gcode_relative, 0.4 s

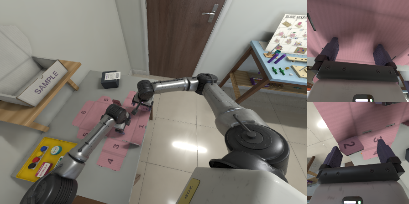R 471 -248 72, 17 8 -98, 88 44 18, 94. L 481 -94 15, 0 0 -100, 44 -90 0, 94. Base. Camera 205 -52 640, 34 -39 -85, -75 -66 0

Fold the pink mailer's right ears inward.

T1 G91 G1 X36.4 Y18.6 Z22.1 A1.2 B-2.4 C0.1 S93.6
T2 G91 G1 X0.6 Y0.1 Z0.1
